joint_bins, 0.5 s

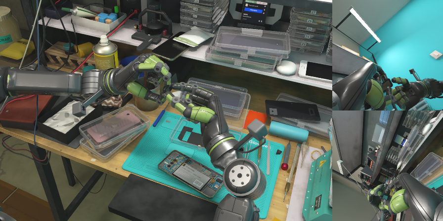R joints 12 36 12 109 114 -49 44, 473 -228 227, 2 96 26, 100 -2 -1, 8, tips 15 30 124, 16 63 125, 7 43 67, -10 41 60, -22 41 53. L joints 78 7 -89 69 -144 -43 -135, 477 -221 226, -2 -98 -19, 6 19 -98, 8, tips 18 -30 107, 18 -62 108, 6 -44 64, -10 -42 57, -22 -41 53. Torso joints 262. Camera -55 -448 642, 71 32 -63, 41 -91 0

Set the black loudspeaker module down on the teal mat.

128 128 128 128 128 128 128 94 128 124 128 128 132 128 128 129 131 128 127 131 128 128 131 128 128 128 128 128 128 128 0 128 128 128 128 128 128 128 128 128 128 128 128 128 128 128 128
